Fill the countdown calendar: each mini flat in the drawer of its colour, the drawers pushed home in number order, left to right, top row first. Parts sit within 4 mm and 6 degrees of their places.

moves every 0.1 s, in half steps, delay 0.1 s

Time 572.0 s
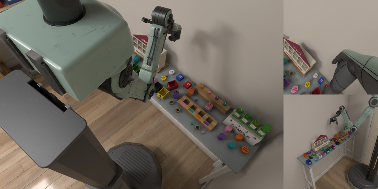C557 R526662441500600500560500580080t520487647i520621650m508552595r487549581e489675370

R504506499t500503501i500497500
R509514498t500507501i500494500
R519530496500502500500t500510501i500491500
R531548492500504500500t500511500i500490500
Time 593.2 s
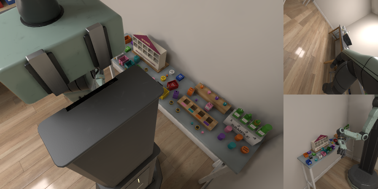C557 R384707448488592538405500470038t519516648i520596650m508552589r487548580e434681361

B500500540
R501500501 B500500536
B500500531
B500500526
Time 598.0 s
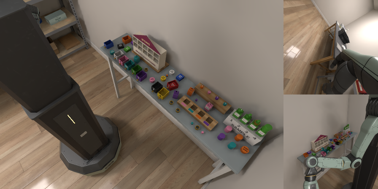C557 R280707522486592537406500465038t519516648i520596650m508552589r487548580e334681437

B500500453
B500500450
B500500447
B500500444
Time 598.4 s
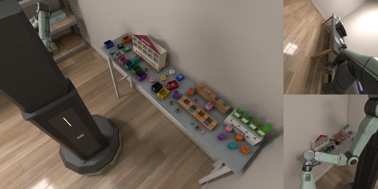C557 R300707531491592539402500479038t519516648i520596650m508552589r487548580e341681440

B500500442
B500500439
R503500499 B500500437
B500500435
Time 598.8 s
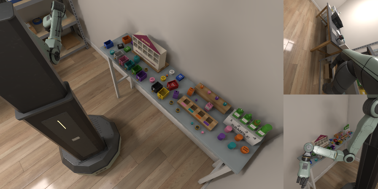C557 R326707539498592539400500496038t519516648i520596650m508552589r487548580e351681441

B500500433
B500500432
B500500431
B500500430
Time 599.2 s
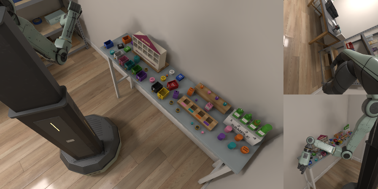C557 R358707542506592539401500517038t519516648i520596650m508552589r487548580e362681441

B500500429
B500500429
B500500429
B500500429
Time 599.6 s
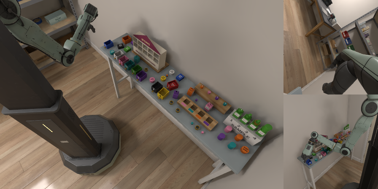C557 R395707536516592536408500540038t519516648i520596650m508552589r487548580e376681438

B500500429
B500500430
B500500431
B500500432
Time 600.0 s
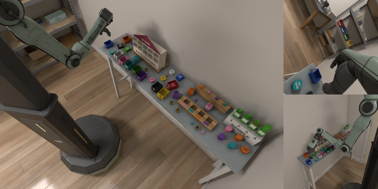C557 R423707526522592533418500557038t519516648i520596650m508552589r487548580e384681434

B500500433
B500500435
B500500437
B500500440
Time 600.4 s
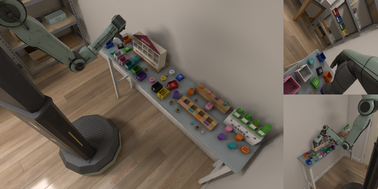C557 R453707508529592527433500574038t519516648i520596650m508552589r487548580e395681425

B500500442
B500500445
B500500447
R498500501 B500500450
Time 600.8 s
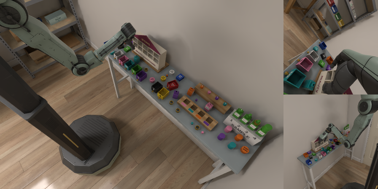C557 R470707491533592522445500583038t519516648i520596650m508552589r487548580e400681420

B500500453
B500500457
B500500461
B500500464
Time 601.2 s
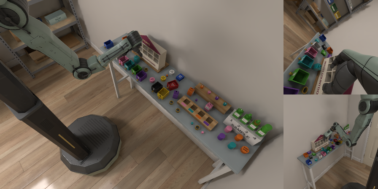C557 R484707474536592517458500591038t519516648i520596650m508552589r487548580e404681413

B500500467
B500500472
B500500476
R500498503 B500500480
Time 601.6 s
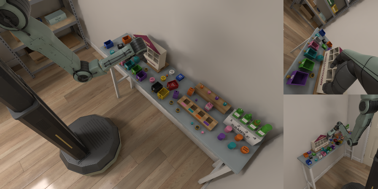C557 R492707460537592513467500594038t519516648i520596650m508552589r487548580e406681408

B500500484
R499500502 B500500488
B500500493
hold
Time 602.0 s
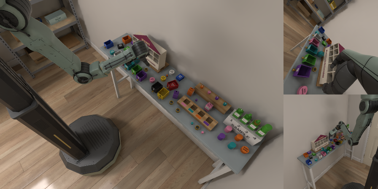C557 R496707454538592511472500596038t519516648i520596650m508552589r487548580e407681406

hold
hold
R500504500
R500514500e500514500
R500530500e500532500
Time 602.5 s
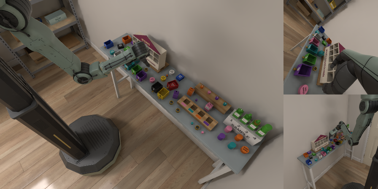C557 R496708453538592511472500596038t519516648i520596650m508552589r487548580e407681405

R500544500e500542500
R500552500e497544500
R500550500e497542500
R500542500e500540500
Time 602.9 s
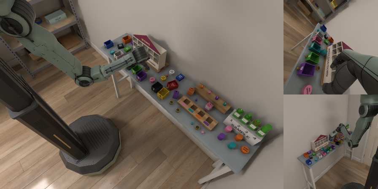C557 R496718453538592511472500596038t519516648i520596650m508552589r487548580e407692405

R500538500e500540500
R498538499e500540500
R500530500e503540500
R500516500e504528501
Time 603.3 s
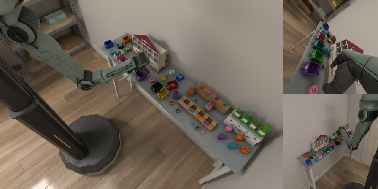C557 R496726453538592511472500596038t519516648i520596650m508552589r487548580e407698405

hold
hold
hold
R500500500
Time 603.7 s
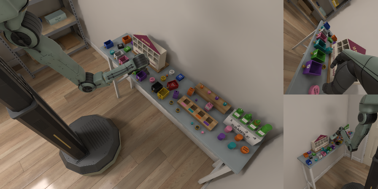C557 R496728453538592511472500596038t519516648i520596650m508552589r487548580e407702406

hold
R508500496
R518502491501500498500
R534504484501498496500
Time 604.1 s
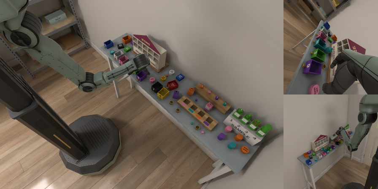C557 R497728452538592511472500596038t519516648i520596650m508552589r487548580e408702405

R552506475502496494500
R571506468504496493500
R584508461502496491500
R590508457502494491500
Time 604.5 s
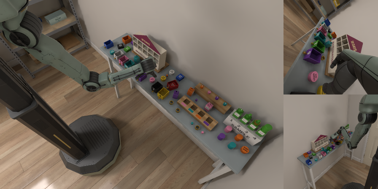C557 R510729447542590514469499595038t519516648i520596650m508552589r487548580e415698404

R590506457502494491500
R586500462502494491500
R578496466502496491500
R561500473502496491500
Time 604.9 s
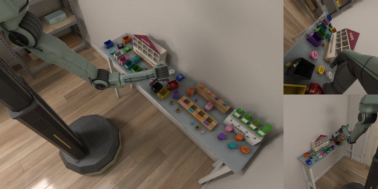C557 R530730438546587518465499594038t519516648i520596650m508552589r487548580e431689401

R545510480
R526516488
R511516496500500497500
hold
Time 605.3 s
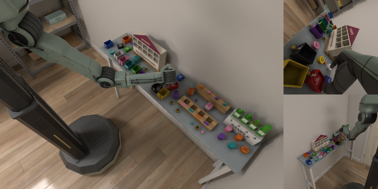C557 R538732434548585520463499593038t519516648i520596650m508552589r487548580e440682398

R499504502
hold
hold
hold
R499502492
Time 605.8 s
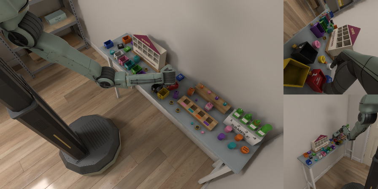C557 R538733434549585520463500593038t519516648i520596650m508552589r487548580e440682398

R497502485
R495506475
R494510472
R495512481
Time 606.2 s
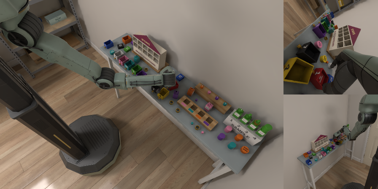C557 R538734430549585520463500593038t519516648i520596650m508552589r487548580e439683396

R499512494
R500508500
hold
hold
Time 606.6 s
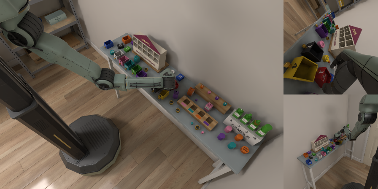C557 R537736429549585520463500593038t519516648i520596650m508552589r487548580e439683396

hold
hold
R496508499
R493518496
R491528495500502500500
